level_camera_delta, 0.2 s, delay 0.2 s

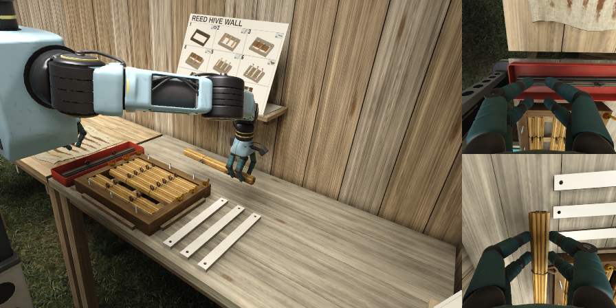R 70 523 921, 0 100 0, -61 0 -79, 22, tips 19 -18 130, 19 20 131, -19 21 131, -19 -18 130. L -560 508 1043, -1 100 0, 57 0 82, 16, tips 19 16 131, 19 -16 131, -19 -16 131, -19 16 131. Base. Camera 633, 3 44 90, 100 -7 0

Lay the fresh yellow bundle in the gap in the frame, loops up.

R498500459500500500485t500522490i500464479m500463479r500532482 L500500500500500500501t500500500i500499500m500500500r500500500 B500500500
